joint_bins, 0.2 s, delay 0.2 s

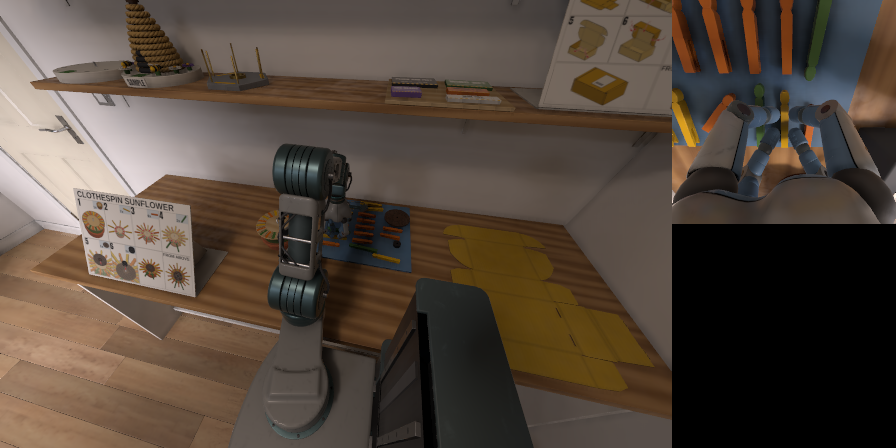R joints 78 14 15 112 0 52 -138, 81 -514 46, 0 0 -100, 70 72 0, 24, tips 0 -21 158, 22 0 157, 0 22 157, -21 0 157. Torso joints 499. Base. Head -78 44. Camera -43 83 675, 15 -70 -69, -98 -21 0

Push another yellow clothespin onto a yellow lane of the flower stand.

128 128 128 128 128 128 128 14 128 131 128 126 128 128 128 126 128 130 128 128 128 128 128 128 128 128
